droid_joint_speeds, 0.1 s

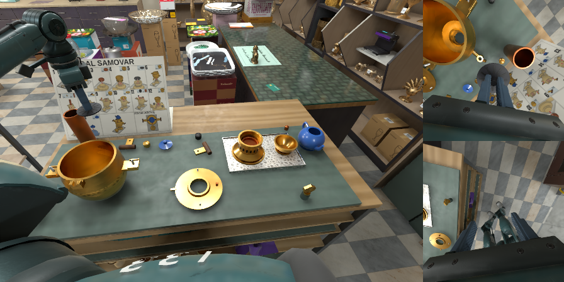R joints 134 70 -113 124 113 -98 88, 335 -288 312, -1 0 -100, -57 -82 0, 72. L joints 65 80 -52 78 82 -102 145, 411 573 222, 0 1 -100, 52 86 1, 13. Torso joints 486. Base. Head 23 44. Camera 105 33 548, 66 28 -70, 39 -92 0

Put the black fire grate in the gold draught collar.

[-0.01, 0.01, -0.01, 0.02, -0.02, 0.02, 0.00, 0.35, 0.18, -0.30, -0.33, 0.42, -0.03, 0.06, 0.34, 1.00, 0.010, 0.000, 0.000, 0.00, 0.00, 0.00]
